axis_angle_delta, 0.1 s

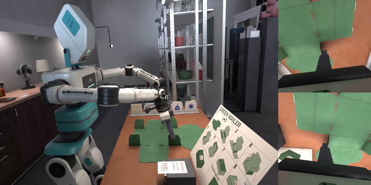R 609 -93 74, 26 8 -96, 1 100 8, 0. L 619 184 75, 26 -9 -96, 4 100 -8, 0. Base. Camera 550 -1011 552, -11 97 -23, 99 10 -8

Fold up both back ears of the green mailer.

right position: 0.1 3.5 -0.9; rotation: 0.80 -0.54 0.27 5.6
left position: -0.3 -3.5 -0.9; rotation: -0.85 -0.46 -0.26 5.7
